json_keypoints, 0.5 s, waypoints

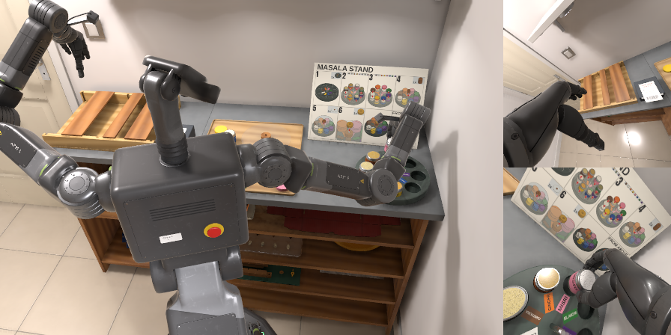R 317 -742 98, 0 0 -100, 96 -28 0, 44, tips 15 17 124, 24 76 125, 6 76 125, -10 43 56, -22 41 51. L 493 242 466, 0 0 -100, -100 2 0, 96, tips 15 12 123, 21 -106 124, 4 -106 125, -13 -107 122, -28 -104 102. Base. Camera -759 -54 1053, 74 -12 -66, -20 -98 -5
{"right": {"points": [316.9, -742.4, 218.2, 286.5, -733.6, 98.1, 347.7, -751.2, 98.3], "thumb": [14.6, 17.4, 124.5], "index": [23.5, 76.0, 125.1], "middle": [5.5, 76.0, 125.4], "ring": [-9.9, 42.6, 56.3], "little": [-21.7, 41.3, 51.0]}, "left": {"points": [492.6, 241.7, 585.7, 435.2, 242.8, 465.4, 551.2, 240.5, 466.0], "thumb": [15.1, 12.0, 123.1], "index": [21.1, -105.7, 124.2], "middle": [4.0, -106.2, 125.3], "ring": [-12.5, -106.9, 121.5], "little": [-28.1, -104.4, 102.2]}, "base": [0.0, 0.0, 0.000]}

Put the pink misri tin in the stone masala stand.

{"right": {"points": [318.1, -742.5, 185.2, 293.8, -735.8, 65.3, 340.9, -749.3, 65.0], "thumb": [15.6, 31.2, 122.5], "index": [22.8, 69.8, 124.2], "middle": [5.5, 69.9, 124.2], "ring": [-10.0, 42.8, 56.1], "little": [-21.2, 40.9, 51.6]}, "left": {"points": [492.6, 241.7, 585.7, 435.1, 242.7, 465.5, 551.1, 240.4, 466.0]}, "base": [-0.2, 0.0, 0.000]}
